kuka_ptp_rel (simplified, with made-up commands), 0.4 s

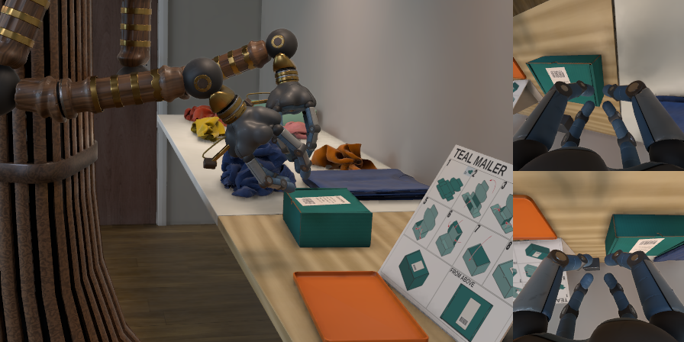R joints -28 -30 24 128 21 -57 -54, 516 -218 975, 65 24 -72, 28 80 53, 38, tips 0 -29 179, 29 0 179, 0 29 179, -29 0 179. L joints 1 -9 -6 122 14 -98 -28, 508 124 962, 21 -28 -94, -77 55 -34, 29, tips 0 25 179, 25 0 178, 0 -24 179, -25 0 179. Torso joints 575. Base. Camera 615 -1854 1323, -10 97 -20, 99 11 3

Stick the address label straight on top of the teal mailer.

R: GRIP(38.7)
L: PTP_REL {A1 0.11, A2 -0.29, A3 0.24, A4 0.40, A5 -0.05, A6 -0.04, A7 -0.29}
